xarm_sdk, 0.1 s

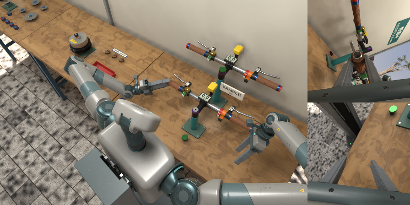R 412 -252 171, -47 19 -86, 83 43 -36, 71. L 508 304 170, 76 -62 18, -26 -3 97, 32. Base. Camera -108 -372 1279, 34 47 -82, 73 -68 -9
right.set_servo_cartesian([412.3, -252.4, 170.7, -157.5, -21.0, 109.3])
right.set_gripper_position(473)
left.set_servo_cartesian([508.5, 303.6, 169.8, 79.2, -10.4, 52.9])
left.set_gripper_position(210)
base.move(0.0, 0.0, 0.0)

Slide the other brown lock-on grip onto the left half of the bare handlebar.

right.set_servo_cartesian([412.1, -252.3, 170.9, -157.5, -21.1, 109.3])
left.set_servo_cartesian([508.9, 293.5, 169.6, 79.1, -10.5, 52.6])
left.set_gripper_position(1)
base.move(0.0, -0.1, 0.0)
